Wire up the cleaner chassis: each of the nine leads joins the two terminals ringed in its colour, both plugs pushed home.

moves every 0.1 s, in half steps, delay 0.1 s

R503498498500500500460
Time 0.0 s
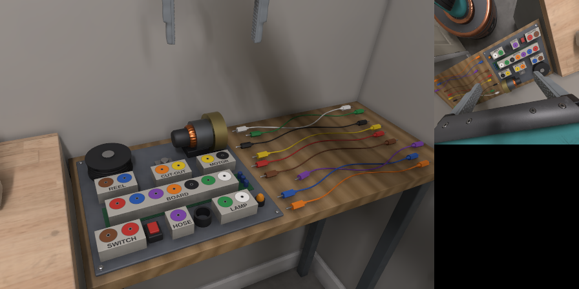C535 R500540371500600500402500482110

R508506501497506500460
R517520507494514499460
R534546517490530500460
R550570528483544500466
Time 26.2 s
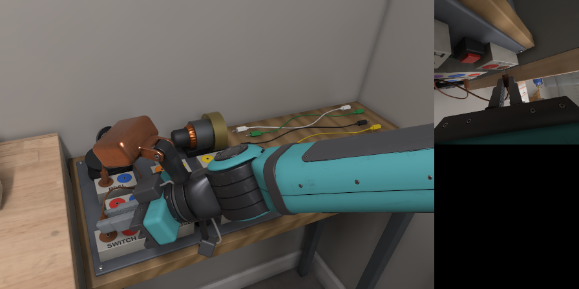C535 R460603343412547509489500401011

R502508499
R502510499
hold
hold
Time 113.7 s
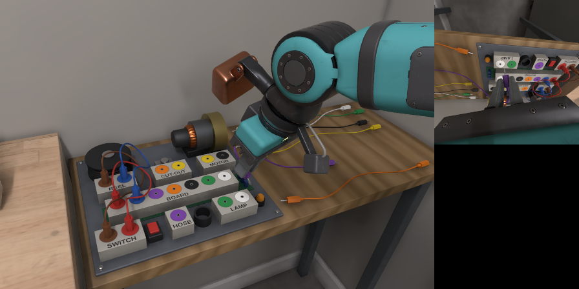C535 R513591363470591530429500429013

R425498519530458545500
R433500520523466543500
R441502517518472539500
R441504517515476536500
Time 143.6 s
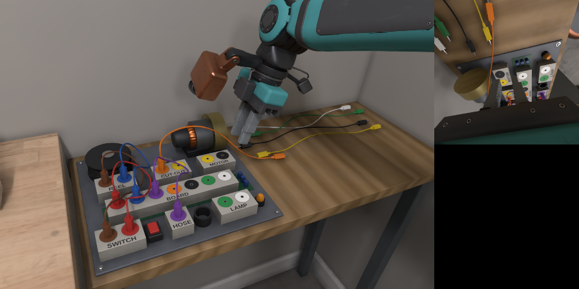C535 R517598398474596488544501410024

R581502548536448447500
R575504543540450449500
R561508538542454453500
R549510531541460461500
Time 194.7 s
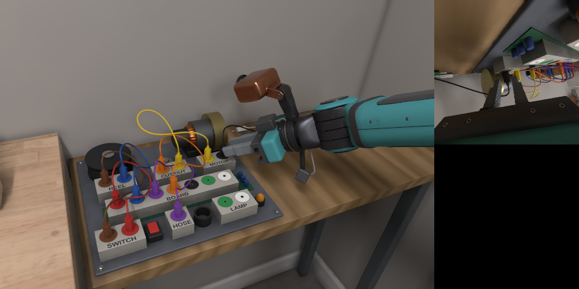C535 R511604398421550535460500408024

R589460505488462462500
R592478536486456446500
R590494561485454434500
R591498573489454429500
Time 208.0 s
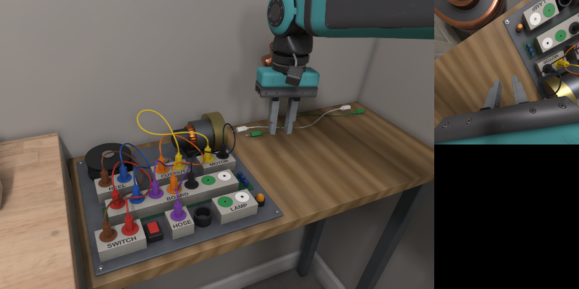C535 R537595402500599485400499493024

R504514568475576506500
R499516564479578508500
R495516562483578510500
R492518562484578509500
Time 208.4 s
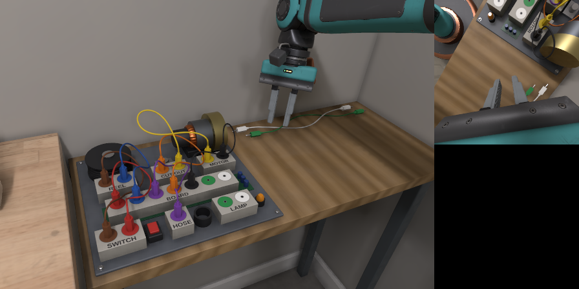C535 R538598414487595471408499539024

R491520560486578512500
R491520560488580514500
R492522555490574514500
R492524547494564512500
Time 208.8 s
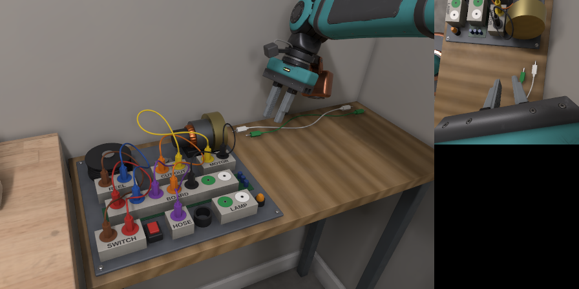C535 R536602425467591474437500578024

R494524533497546510500
R498522521497530507500
R500514510
hold
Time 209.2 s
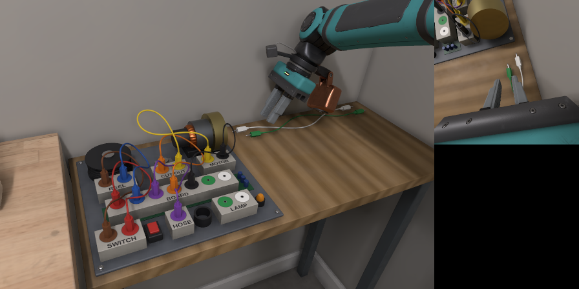C535 R535606432454587483465500594024

hold
hold
R490512497502500496500
R480526497504500492500
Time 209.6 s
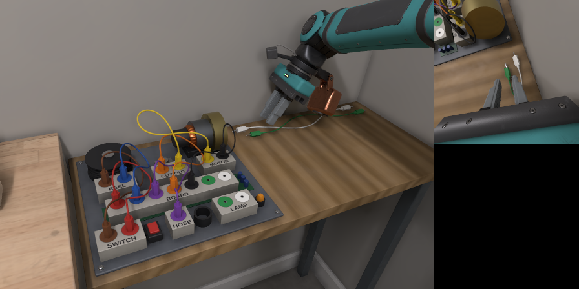C535 R535607433454587484467500594024

R474540494
R475544493
R480536492
R488524494
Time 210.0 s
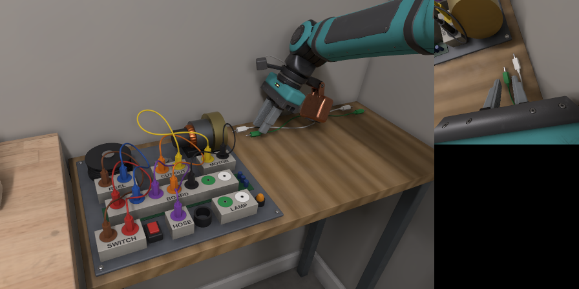C535 R531615432457589485467500594024

R495510496
hold
hold
R502498499500500500476
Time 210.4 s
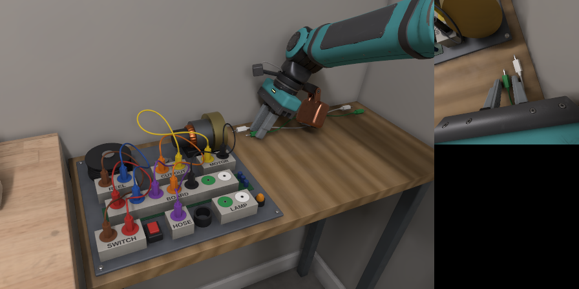C535 R530617432457589485467499594024

hold
hold
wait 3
R501478494500496497500
R499456488503488493500
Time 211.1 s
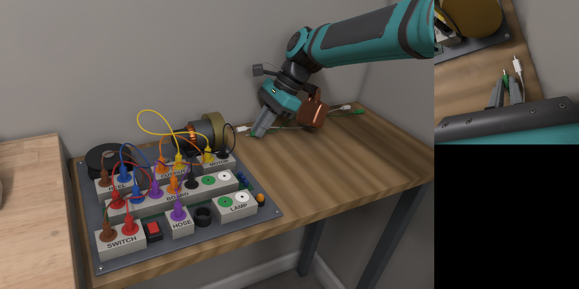C535 R530617432457589485467500594013

R494424470508470484500
R488406455514452475500
R483402441520440466500
R482408437524436465500
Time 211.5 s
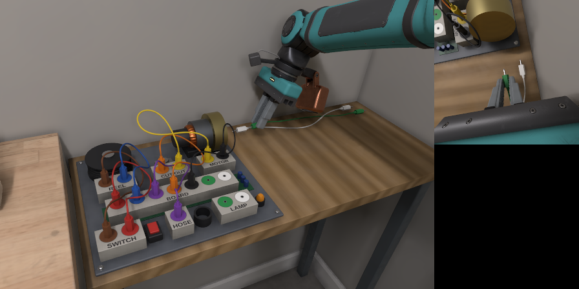C535 R528605427469594483449499586013

R482420434528434468500
R483426431531432471500
R482432427533432474500
R480434423535434477500
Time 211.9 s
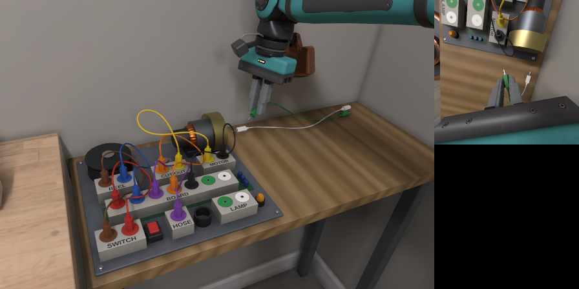C535 R526592417492599491422499563013

R478438420537434483500
R476440419541434488500
R477444416541432493500
R476446414542434497500
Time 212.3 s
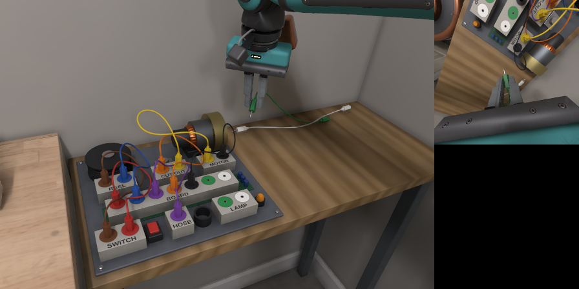C535 R521581403503599513403500526013

R477452416542434500500
R478458420542434504500
R479468426541432510500
R482480434539432514500
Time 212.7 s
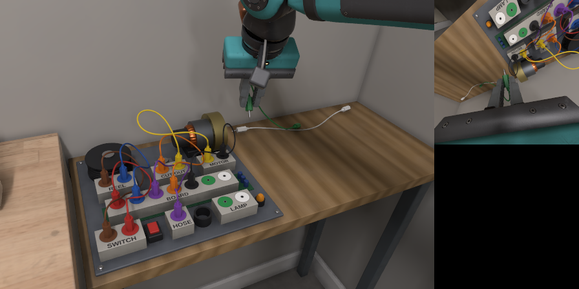C535 R516572387492591541402500480013

R487504450537432518500
R491526467535434522500
R496542483531442522500
R500544493524452520500
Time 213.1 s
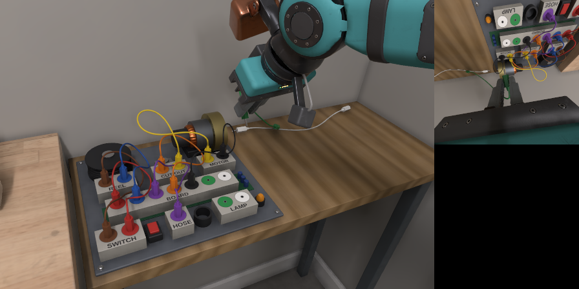C535 R514574379464578551419500442013

R502540499519462516500
R503536500513468515500
R500532500512474514500
R500528500509476513500
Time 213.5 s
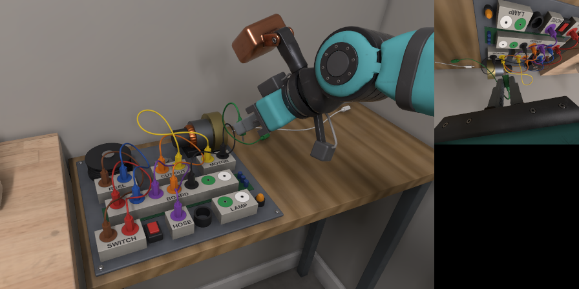C535 R514580378447569549433500426013

R499526498510478510500
R499524498508478511500
R496526498508478511500
R492530499508476514500
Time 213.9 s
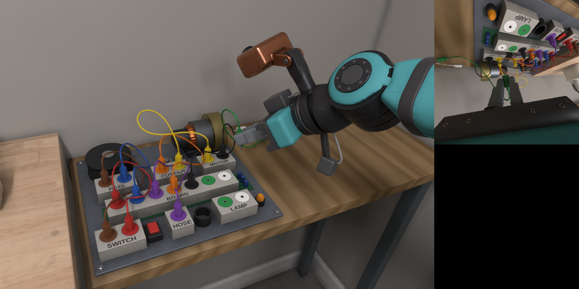C535 R514585379435562544444500417013

R473544497510476517500
R454554498511478522500
R444556498509486520500
R446546499508492514500
